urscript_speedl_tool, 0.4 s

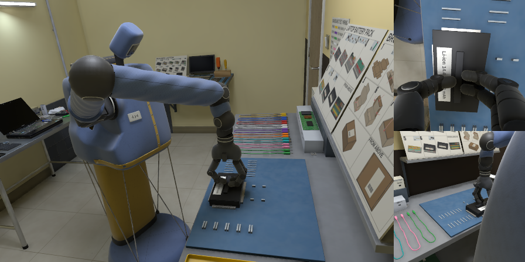R 60 604 958, -1 100 -1, 97 1 -25, 9, tips 0 -18 159, 15 13 160, -15 13 160. Base. Camera 1454, -4 36 93, 99 10 0

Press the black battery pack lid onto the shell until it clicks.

speedl(in_tool([-0.001, 0.000, -0.004, 0.00, 0.00, 0.00]), a=5)
rq_move(236)
set_thumb([0.000, -0.027, 0.015])
set_index([0.000, 0.021, 0.009])
set_middle([0.000, 0.022, 0.009])
set_base([0.000, 0.000, 0.000])
